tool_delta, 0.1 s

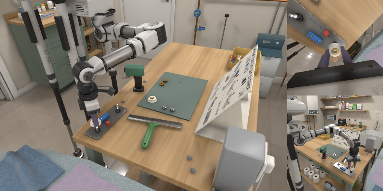R -219 555 612, 0 100 0, 38 0 -92, 36. Base. Camera 628, -2 58 81, 100 3 0

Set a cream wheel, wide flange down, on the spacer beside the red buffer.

R501500503500500500465 B500500500
